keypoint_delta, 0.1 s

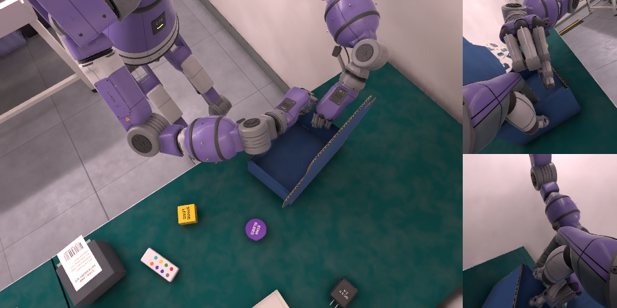R 137 730 436, 57 78 24, 43 -54 72, 0, tips 14 39 124, 18 50 125, 6 43 72, -10 40 65. L 177 779 408, -9 99 -11, 68 14 72, 3, tips 16 -34 124, 16 -57 124, 7 -46 62, -10 -43 56. Base. Camera 830, -10 92 38, 99 10 0

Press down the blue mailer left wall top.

R502502500501500502501500502t501506498i500501500m500500497r500500498 L500503500497499497503500503t504475489i503518492m500501501r500500499 B500500500
